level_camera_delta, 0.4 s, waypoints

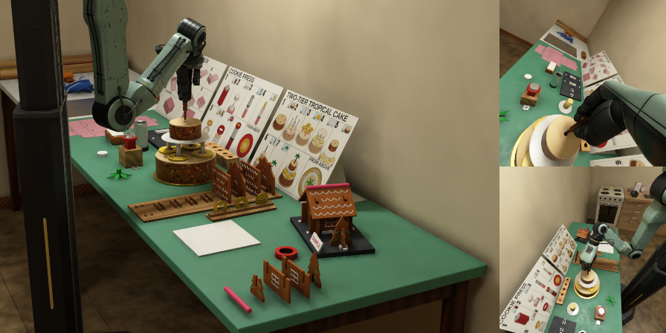R -206 585 2465, -3 100 4, -7 -4 100, 5, tips 19 41 148, 31 64 150, 8 66 149, -14 52 68. Base. Camera 855, 0 32 95, 100 0 0

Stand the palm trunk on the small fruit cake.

R500511500500500500495t500506498i499496499m500498499r500500500 B500500500
